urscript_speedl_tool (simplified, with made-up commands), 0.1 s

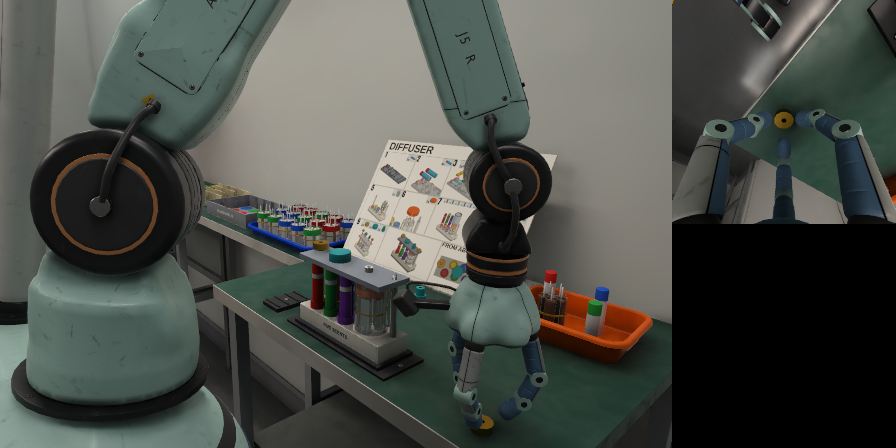R 164 324 460, 1 100 1, 64 -1 77, 32, tips 0 -24 147, 21 11 147, -21 12 147. Base. Camera 360, 0 25 97, 100 0 0

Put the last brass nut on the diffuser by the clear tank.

speedl(in_tool([0.001, -0.002, 0.029, 0.00, 0.00, 0.00]), a=5)
rq_move(198)
set_thumb([0.000, 0.000, 0.000])
set_index([0.000, 0.000, 0.000])
set_middle([0.000, 0.000, 0.000])
set_base([0.000, 0.000, 0.00])
